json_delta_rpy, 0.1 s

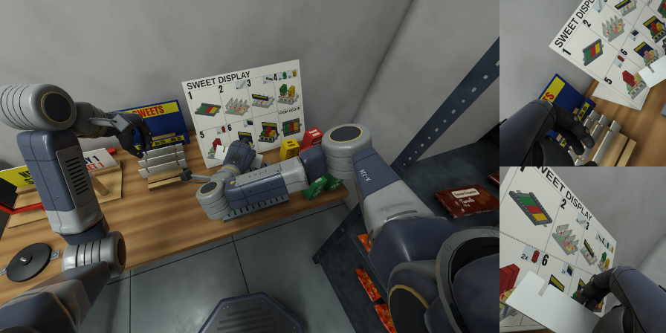R 549 -54 105, 54 -25 -80, 71 -38 60, 40, tips 14 19 125, 23 74 125, 6 75 125, -10 43 56, -22 42 51. L 515 203 221, 0 0 -100, -94 34 0, 14, tips 15 -32 124, 24 -61 126, 6 -61 126, -10 -40 67, -21 -39 60. Base. Camera 109 -11 615, 61 -10 -78, -16 -99 0

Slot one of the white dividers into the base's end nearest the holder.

{"right": {"position": {"x": 2.5, "y": 3.4, "z": 5.1}, "rotation": {"roll": -2.2, "pitch": -3.2, "yaw": 5.0}, "grip": 0.27}}
